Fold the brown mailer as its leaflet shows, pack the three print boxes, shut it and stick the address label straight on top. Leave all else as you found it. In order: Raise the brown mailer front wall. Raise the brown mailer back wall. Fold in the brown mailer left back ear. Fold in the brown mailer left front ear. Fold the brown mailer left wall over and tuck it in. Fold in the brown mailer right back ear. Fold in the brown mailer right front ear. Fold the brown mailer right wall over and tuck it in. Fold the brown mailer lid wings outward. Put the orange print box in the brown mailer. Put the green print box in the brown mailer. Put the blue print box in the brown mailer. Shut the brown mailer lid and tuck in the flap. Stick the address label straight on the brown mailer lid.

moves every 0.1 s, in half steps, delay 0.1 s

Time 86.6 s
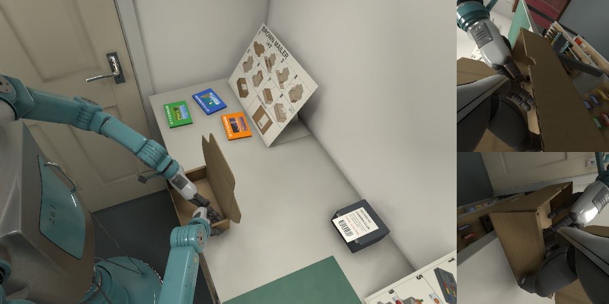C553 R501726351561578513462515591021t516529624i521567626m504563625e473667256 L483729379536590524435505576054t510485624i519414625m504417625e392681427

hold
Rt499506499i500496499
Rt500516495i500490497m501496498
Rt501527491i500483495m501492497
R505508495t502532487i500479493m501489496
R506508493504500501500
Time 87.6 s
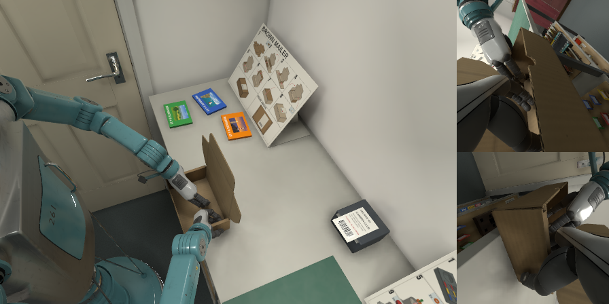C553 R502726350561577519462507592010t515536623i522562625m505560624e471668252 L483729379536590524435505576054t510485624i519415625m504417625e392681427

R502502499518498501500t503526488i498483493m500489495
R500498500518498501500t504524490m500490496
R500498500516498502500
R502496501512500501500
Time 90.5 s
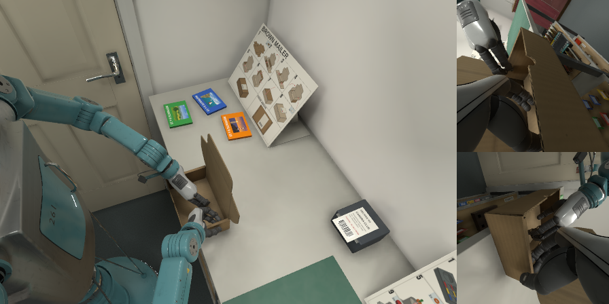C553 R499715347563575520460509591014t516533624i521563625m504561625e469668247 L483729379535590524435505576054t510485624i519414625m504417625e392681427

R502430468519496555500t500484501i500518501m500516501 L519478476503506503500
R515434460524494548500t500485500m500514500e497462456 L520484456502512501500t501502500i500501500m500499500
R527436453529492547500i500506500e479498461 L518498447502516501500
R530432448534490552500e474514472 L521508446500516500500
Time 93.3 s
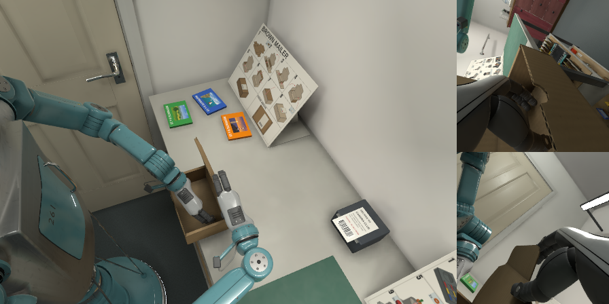C553 R502680357480548585470414542051t520515625i520582625m504580625e468675264 L488729366539590521446504584057t514489624i521417626m504417625e401681420

R491518502516498463500t491498499i502497500
R491522502514498462500t490497499i503496500 Li504496500
R491526502514498464500t489496499
R496540501513498468500t489494499i503496500 Lt511506500
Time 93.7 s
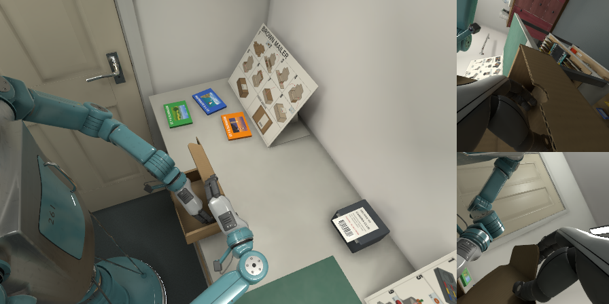C553 R500682357491543590451420534048t518517624i521582625m504580625e466677264 L488729366539590521446504584057t514489624i521417625m504417625e401681420

R501552502508498479500t490493500i502496500 Li504496500
R509562506498498501500t492491500
R516556494491500518500t493490500e510492515 Lt512507500
R526532457490500516500t494489500i501496500e512488485
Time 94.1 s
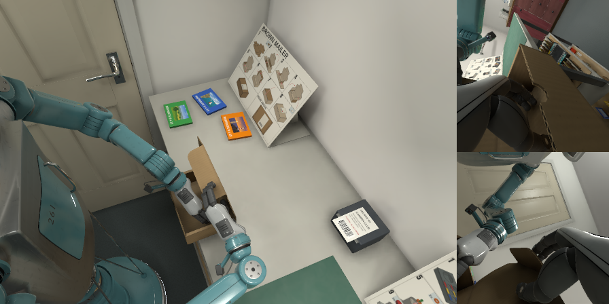C553 R500691357493540591445422530048t513518624i522582625m503581625e464679267 L488729366539590521446504584057t514489624i522417625m504417625e401681420

R535514422487502509500t496490500m501498500e509488453
R533514414475510510500t500495500i500496500m501499500e500488430
R527524422461516514500t505506500i499496500e493484417 Lt512508501i503496501
R521528437454520519500t506512500i499498500m500497500
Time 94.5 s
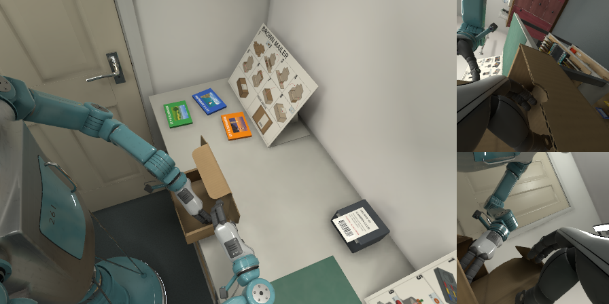C553 R506695342494552585454423544058t509508624i522578625m504583625e465677259 L489729366539590521446504584057t515489624i522417625m504417625e401681420

R518528449451522520500t505512500
R516528455449522520500t502500500i499503500m500498500
R523528461454522519500t501496500
R544522483469520516500
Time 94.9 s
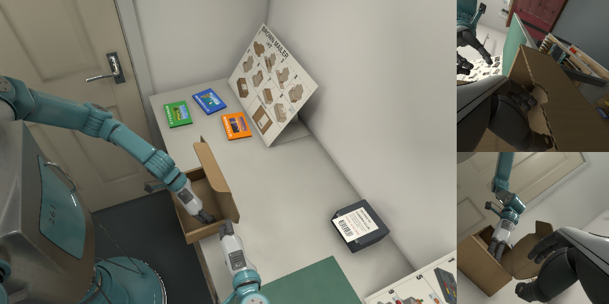C553 R510702330496578562472439575048t515517624i521579625m504581625e464672244 L488729366539590521446504584057t515489625i521417625m504417625e402681420

R560516510486516515500 Lt513508499
R552510539501510511500
R525504552509506505500 Lt513509499i503494500
R486502538
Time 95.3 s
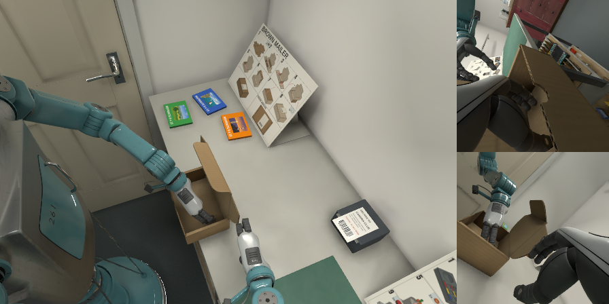C553 R520705335495582557486443581050t515514624i521577625m504581625e470669252 L489729366539590521446504584057t515490624i521418625m504417625e401681420

R453506514e477512469
R432512500i501509501e466512448 Li503493501
R426514499i502512501e462512448 Lt513506500i503492501
R428516508i502512501e466514458 Lt512502500
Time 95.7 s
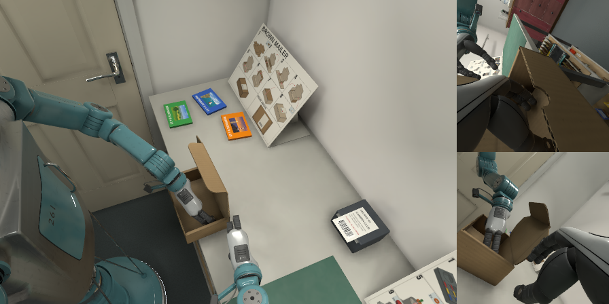C553 R510706334495581558487442580049t515514624i520575625m504580625e466671245 L488729365539590521446504584065t516496624i521415626m504417625e401680420

R435514520i501504500e474512474 Lt512500500i503496500
R445508541i500499500e486510496 Li503497500
R459502551m501503501 Lt512499501
R478502537i498496500m502505501 Lt512497501i503498500
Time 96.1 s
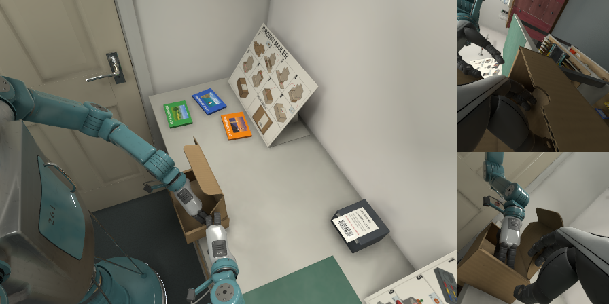C553 R497707341496581558487442580052t515514624i524585626m502576624e460674240 L488729366539590521446504584065t516495624i521414626m504417625e401680420

R493504517i497495499m502507501
Ri498498500m502505501 Lt511496500i503499500
Ri499500500 Lt511496500i502500500
Rm502503500 Lt511495500i502501500
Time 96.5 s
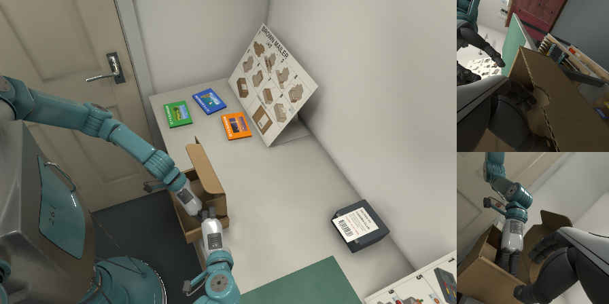C553 R496707342495581558487442580052t515514624i521580625m504581626e460674241 L488729366538590521446503584064t516494624i521413625m504417625e402680420

Rm501503500 Lt511494501
R503502488t500496500i500504500m501507500 Lt511495501i502500501m500498500
R506502448t500490500i500509500m500513499 L494534509i502501501
R501504419495500497500t500485500i500514500m500519499 L496526507t509497500
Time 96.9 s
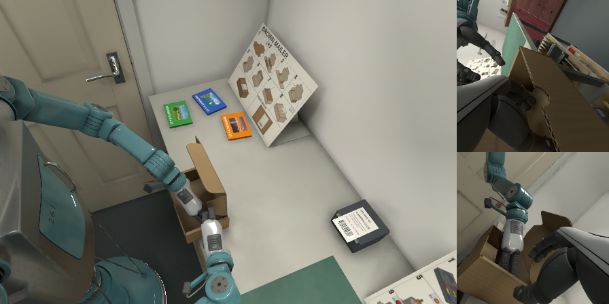C553 R496707340495581558486442580057t515512624i521583625m505585626e460674241 L488729366538590522446503584064t516494625i521413625m504416625e402680420

R476504434483500487500i500511500m500518498 L504508501t502496500i500503500m500501500
R452502469473500478500m499508499 L505484505t500493500i500506500m500503500
R443500495469502475500m499497500 L486456527t499492500
R447500513470502471500m499494501 L463432552498500499500t498501500i500499500m500499500
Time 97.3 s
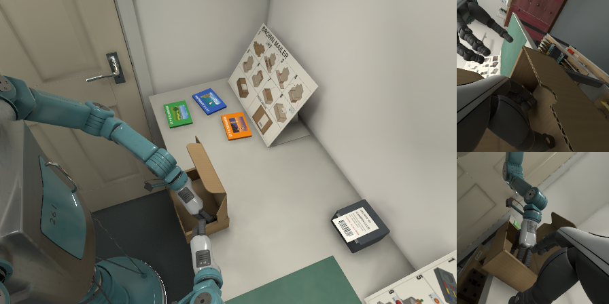C553 R489708328508590543480459589085t515498624i521595626m505601624e457665226 L487725368536591521446502584055t517488625i521418626m504417625e402679423

R453500537473502470500m499495501 L451428561
R461502560475502470500 L452432564498500501500
R471504579478502473500 L451448574488500505500
R476506591480504474500 L452466588478502511500
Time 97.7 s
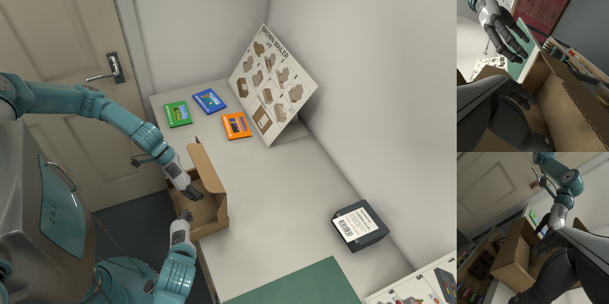C553 R480708339527592527475480595083t515498624i521595626m504596625e461669234 L477711381535592518446505584061t516491625i521415626m504415625e391671437

R484504597483506477500 L453480597471502517500
R497508596487504480500 L455488600468500518500
R510516594488502484500 L457492600466500518500
R518526588490502489500 L459494601464500517500
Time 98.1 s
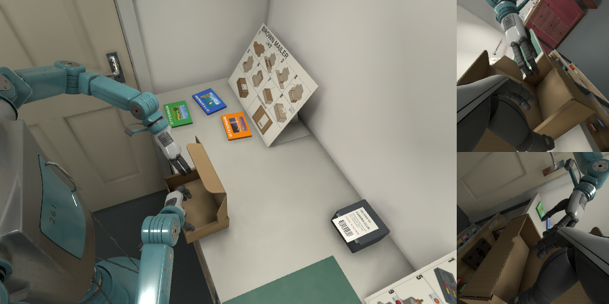C553 R479710357540590517475493597083t515498624i521595626m504596625e463677252 L467708399526597499446515583061t516491625i521415626m504415625e381661447

R519546576496500493500 L473494600460500510500
R517568560 L496496594460500504500
R516580550 L535498580461500490500
R515580537 L570502562464498480500
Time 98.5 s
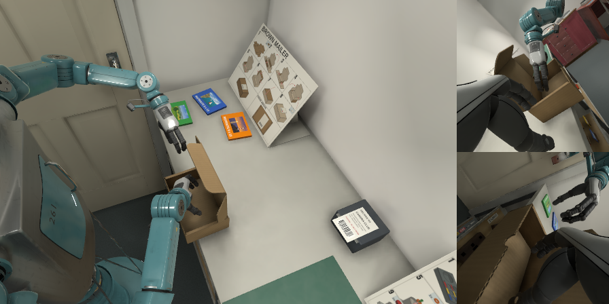C553 R483720372544589513476498597083t515498624i521595626m504596625e462680270 L464707419521594472444535576061t516491625i521415626m504415625e373657450

R507572512 L590506545471494478500
R501558490 L589506524478492482500
R498540483i501501500 L562504484488496491500
R502538484t505501501 L529504454
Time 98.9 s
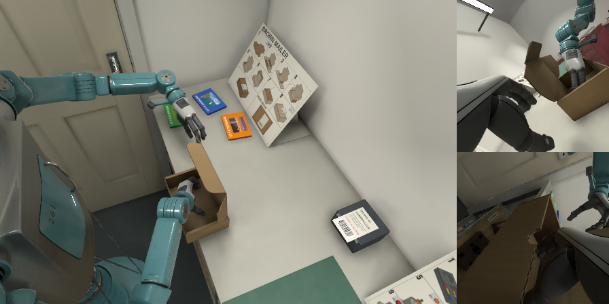C553 R484730376545588515475496597084t509497623i518596625m504596625e459683275 L481706426535582455449557564061t516491625i521415626m504415625e389666442

Rt508501501i503499500 L487504455
Rt510502502 L457504466e437504518
Rt512503502i504498501 L446506469
Rt513503502i505498501 L450510464
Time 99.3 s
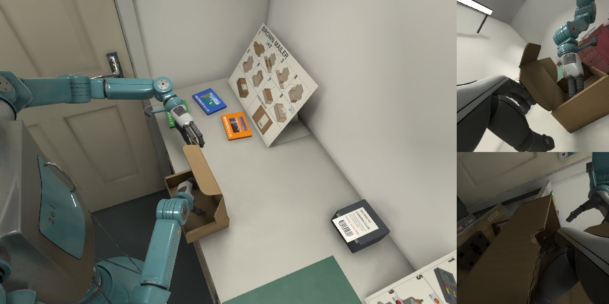C553 R484730375545588516475495597086t508496623i517597624m504596625e459683275 L477707417536582455449557564061t516491625i521415626m504415625e384668442

Rt515504501i506498501 L459510454
Rt516504501 L474508443
Rt517505501i506497501 L496504437
Rt517505501i507497501 L512500441
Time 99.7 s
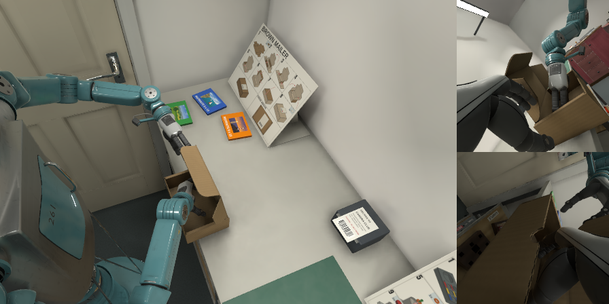C553 R484730375546588516475496597086t510496623i519597625m504596625e459683275 L469708405536582455449557564060t516491625i521416626m504415625e374670443

Rt518506501 L512498464
Rt518506502i507496502
Rt518506502i507495502 L504502501500500500500m501498501
Rt519507501
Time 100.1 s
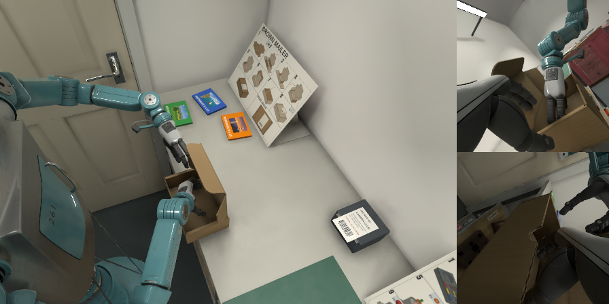C553 R484729375546587516475496597086t512496624i521597625m504596625e459683275 L471708400535582455449557564060t516491625i521415626m504416625e374670442

Rt519505501i506497501m500501500 L501500511t500504500i500496500m501494500
R497536489t519505501 L488498544t500510500i500491500m500487499e488482515
Rt520505501 L472496575503496503500t500514500i500487500m500480499
R495538488 L459496570513482514500t500516499i500485499m500476498
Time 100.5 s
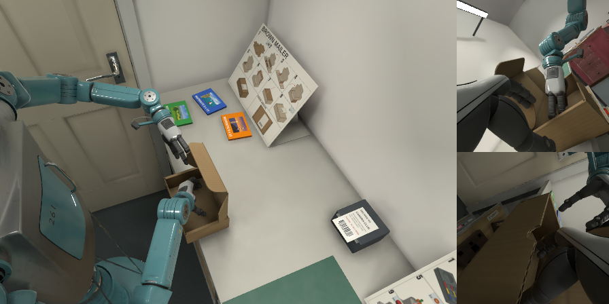C553 R485729375546587516475496597086t513496625i522598626m504597625e460683275 L469708406536582455448557564074t515498625i521409626m504407625e373669443

R494536490 L452496547520470524500t500512498i500487498m500488499
R497518497t520505500 L453496527526464528500m500498500
R501498504 L459498514526462528500i500498499
R514492504495488503500 L466496510522466520500
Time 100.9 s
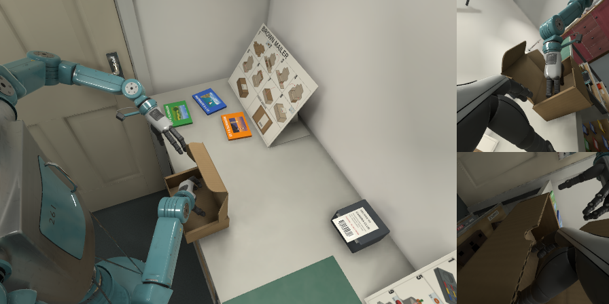C553 R485729376545588514475497597086t519496625i524596626m504597625e460682275 L458707416528593476427537558096t515512623i521394624m504392625e362655451

R527492499496470501500t511505500i502499500 L473492507519468515500
R541492494498464501500t503504500i496502499 L478494505519470513500
R552492499498472499500t495500500i495503499 L482494506524466513500e484500498
R556492507500482500500t487496500 L483492508527462509500e488520491
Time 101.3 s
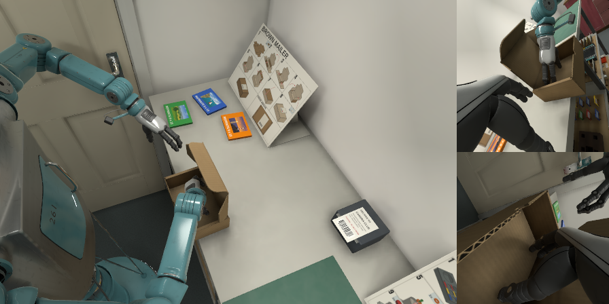C553 R491727376542589520457500590081t532501625i524596626m504597625e468675277 L452706417520598496412520543096t515512623i521394624m504393625e357644455

R556494515500490500500t485496500i498501500 L482490512529458508500
R561496520500498500500 L484488514531454508500
R564498523500504500500 L486488515533452509500
R565498521 L484488512533452509500
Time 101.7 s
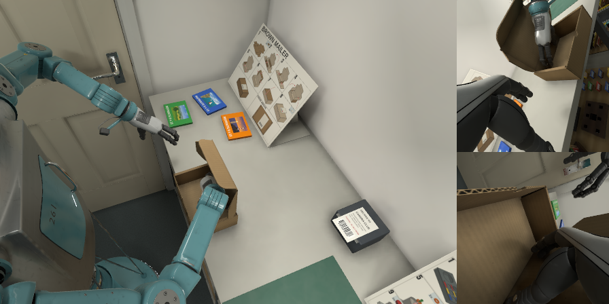C553 R505726381540589522452501588086t516496625i521597626m504597625e472668286 L448704421509596526401506512096t515512623i521394624m504393625e358653452

R531480506499508502500 L483490510535454509500
R478454482499512504500t499500500 L483490510534454511500
R452444464497524510500 L483492510534454511500
R451454458497538520500 L483492510534454511500
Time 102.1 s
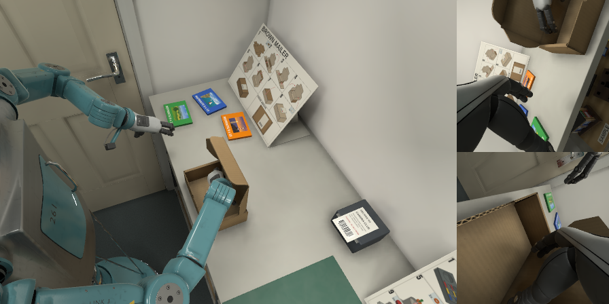C553 R504718378539590517461500592086t515496625i521597626m504597625e474666282 L443701425490587548402500479096t515512623i521394624m504393625e370667445

R461460459495548526500 L487494509525466509500
R464462457495552528500 L495498505513484506500
R463462445496540522500
R461468428499522512500
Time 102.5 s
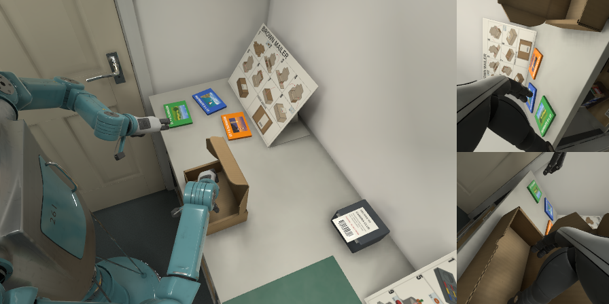C553 R497710369528596504491499600086t515496625i521597626m504597625e474667275 L441699426479581555407500463096t515512623i521394624m504393625e376672440

R482478406 L502502499499500502500
R510490391
R534496387501500502500
R543496392505502503500
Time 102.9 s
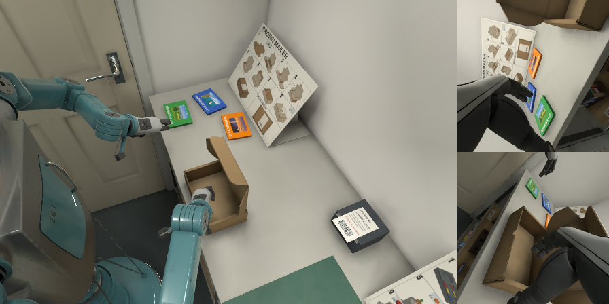C553 R496706346525597503497498600086t515496625i521597626m504597625e472665251 L441700426478581555407499463096t515512623i521394624m504393625e377672440

R555488409516506509500
R572480430529512516500
R586472448540518521500
R589470462546520523500
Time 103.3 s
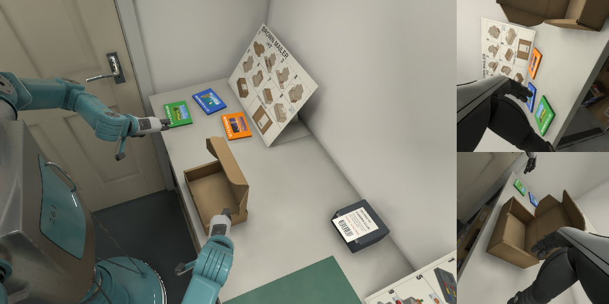C553 R508703332517597516504483598086t515496625i521597626m504597625e469661238 L441700426478581555407499463096t515512623i521394624m504393625e377672440

R566476476537516518500
R532488490518508509500
hold
hold
